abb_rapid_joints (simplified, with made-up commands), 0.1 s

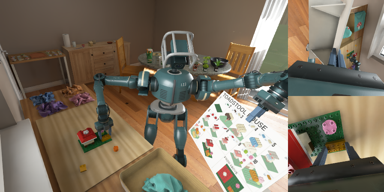R joints 68 93 -83 117 -95 76 -18, 330 -434 46, 1 1 -100, -68 74 0, 57. L joints 131 40 -112 52 138 -98 34, 540 281 430, 14 -48 -87, 23 -83 50, 3. Torso joints 307. Base. Camera 1103 -117 828, -86 -7 -50, -10 99 3
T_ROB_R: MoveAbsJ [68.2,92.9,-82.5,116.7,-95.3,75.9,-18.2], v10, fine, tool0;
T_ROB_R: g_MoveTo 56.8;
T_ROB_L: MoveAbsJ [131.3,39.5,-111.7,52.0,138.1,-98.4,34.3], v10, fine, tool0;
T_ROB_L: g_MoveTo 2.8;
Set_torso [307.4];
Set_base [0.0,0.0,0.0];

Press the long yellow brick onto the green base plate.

T_ROB_R: MoveAbsJ [67.6,92.7,-83.1,116.4,-95.6,75.2,-18.3], v80, fine, tool0;
T_ROB_R: g_MoveTo 45.7;
T_ROB_L: MoveAbsJ [131.3,39.0,-111.6,51.2,138.3,-98.6,34.2], v40, fine, tool0;
T_ROB_L: g_MoveTo 0.0;
Set_torso [306.1];
